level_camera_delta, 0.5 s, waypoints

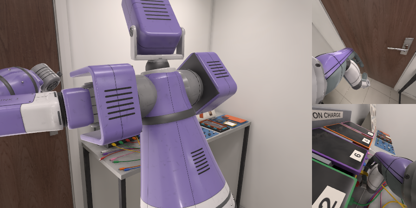R -129 530 1214, -14 98 16, 78 1 63, 1, tips 17 35 106, 19 56 107, 6 45 63, -10 43 55. L -437 295 793, 3 94 34, 100 0 -9, 12, tips 18 -28 106, 18 -66 108, 6 -44 74, -10 -40 66. Base. Camera 1428, 0 27 96, 100 -1 0

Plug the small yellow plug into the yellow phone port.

R506500494500495500499t502509496i501492496m500499502r500499500 L499500501500500500501t500500501i500500499m500500500r500500500 B500500500
